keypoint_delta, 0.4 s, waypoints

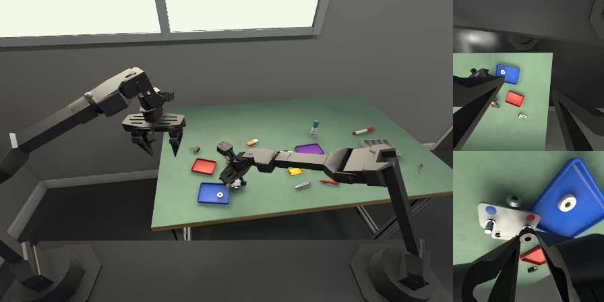R 11 660 547, -32 90 31, -70 -1 -71, 23. L -173 397 423, 6 100 -4, -99 7 13, 66. Camera 712, 0 68 73, 100 0 0

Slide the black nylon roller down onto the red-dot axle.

R500509500497500497503500503 L500500500
